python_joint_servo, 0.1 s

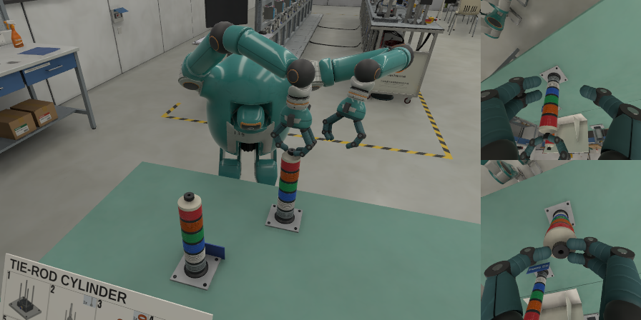R joints 159 11 -136 55 -15 76 166, 517 110 260, 1 0 -100, 51 86 0, 21, tips 0 -22 129, 12 16 131, -12 17 131. L joints 149 107 -111 128 -68 72 86, 415 278 236, 22 -26 -94, 76 64 0, 55, tips 0 36 134, 12 -36 135, -12 -35 135. Torso joints 409. Base. Camera 1316 -42 746, -84 0 -54, 0 100 1
right.servo_j([2.776, 0.189, -2.366, 0.960, -0.253, 1.334, 2.891])
right.gripper.move(0.021)
right.move_thumb(0.000, -0.022, 0.129)
right.move_index(0.012, 0.016, 0.131)
right.move_middle(-0.012, 0.017, 0.131)
left.servo_j([2.604, 1.875, -1.934, 2.226, -1.185, 1.248, 1.509])
left.gripper.move(0.055)
left.move_thumb(0.000, 0.036, 0.134)
left.move_index(0.012, -0.036, 0.135)
left.move_middle(-0.012, -0.035, 0.135)
torso.move(0.409)
base.move(0.000, 0.000, 0.000)

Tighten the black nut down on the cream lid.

right.servo_j([2.700, 0.247, -2.174, 0.953, -0.466, 1.381, 2.617])
right.gripper.move(0.024)
right.move_thumb(0.000, -0.023, 0.129)
right.move_index(0.012, 0.017, 0.130)
right.move_middle(-0.012, 0.019, 0.131)
left.servo_j([2.605, 1.876, -1.933, 2.226, -1.184, 1.250, 1.509])
left.move_thumb(0.000, 0.037, 0.134)
left.move_index(0.012, -0.035, 0.136)
